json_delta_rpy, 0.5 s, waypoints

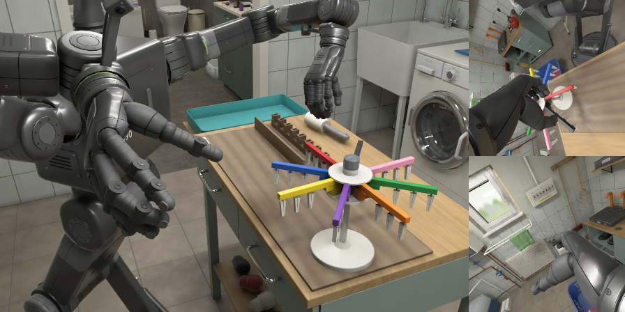R 420 -376 507, 91 4 -42, 8 -99 8, 96, tips 15 -12 123, 21 106 124, 4 106 125, -13 107 122, -28 104 102. L 401 298 322, 34 7 -94, 43 88 22, 50, tips 15 -15 124, 21 -79 125, 4 -80 125, -12 -80 121, -27 -82 109. Base. Camera 617 -690 724, -38 80 -47, 91 41 -3

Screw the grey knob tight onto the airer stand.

{"right": {"position": {"x": -1.1, "y": 0.0, "z": 0.4}, "rotation": {"roll": 0.0, "pitch": 0.0, "yaw": -0.1}}, "left": {"position": {"x": -57.4, "y": 82.1, "z": -8.1}, "rotation": {"roll": -2.1, "pitch": -0.2, "yaw": 18.3}, "thumb": {"thumb_x": 0.1, "thumb_y": -0.2, "thumb_z": 0.2}, "index": {"index_x": 0.0, "index_y": 0.3, "index_z": 0.1}, "middle": {"middle_x": 0.0, "middle_y": -0.1, "middle_z": 0.0}, "ring": {"ring_x": 0.0, "ring_y": -0.2, "ring_z": 0.0}, "little": {"little_x": 0.1, "little_y": 0.4, "little_z": -0.1}}, "base": {"forward": -0.1, "left": 0.1, "turn_left": 0.0}}
